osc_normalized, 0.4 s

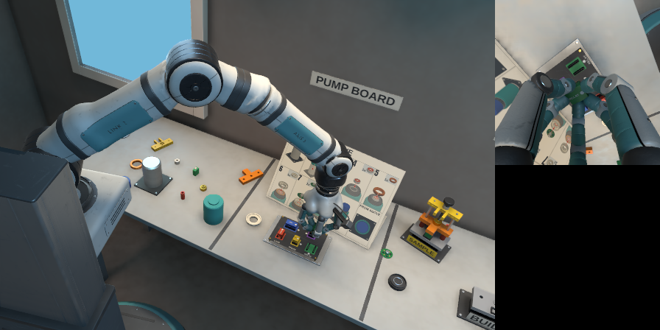R 288 -582 875, 0 1 -100, 26 97 0, 17, tips 0 -18 146, 17 -5 146, 9 14 145, -8 13 146, -17 -5 146. Base. Camera -483 -491 1754, 74 11 -67, 21 -98 6

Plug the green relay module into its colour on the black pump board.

[0.004, -0.003, -0.216, -0.063, 0.017, 0.000, 0.97, 0.000, 0.000, 0.000, 0.000, 0.000, 0.000, 0.006, 0.000, 0.006, -0.007, 0.000, 0.006, 0.006, -0.001, 0.000, 0.000, 0.000, 0.000]
